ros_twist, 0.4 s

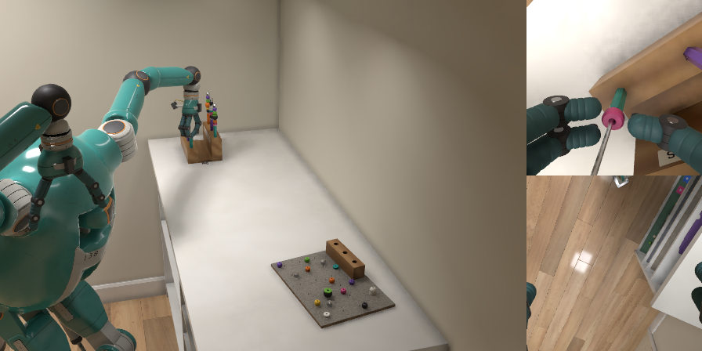R 278 -284 1166, -1 0 -100, 47 88 0, 126, tips 0 -75 146, 12 74 147, -12 74 147. L 64 783 900, 3 -18 -98, 9 98 -17, 19, tips 0 19 129, 12 -17 131, -12 -17 131. Base. Camera 1002 -1207 1772, -28 86 -43, 95 31 0

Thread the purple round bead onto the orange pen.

right_twist: {linear: {x: 0.000, y: 0.000, z: 0.000}, angular: {x: 0.00, y: 0.00, z: 0.00}}
right_gripper: {position: 0.126}
right_thumb: {thumb_x: 0.000, thumb_y: 0.000, thumb_z: 0.000}
right_index: {index_x: 0.000, index_y: 0.000, index_z: 0.000}
right_middle: {middle_x: 0.000, middle_y: 0.000, middle_z: 0.000}
left_twist: {linear: {x: 0.000, y: 0.000, z: 0.025}, angular: {x: 0.05, y: -0.01, z: 0.00}}
left_gripper: {position: 0.019}
left_thumb: {thumb_x: 0.000, thumb_y: 0.000, thumb_z: 0.000}
left_index: {index_x: 0.000, index_y: 0.000, index_z: 0.000}
left_middle: {middle_x: 0.000, middle_y: 0.001, middle_z: -0.002}
cmd_vel: {linear: {x: 0.000, y: 0.000}, angular: {z: 0.000}}
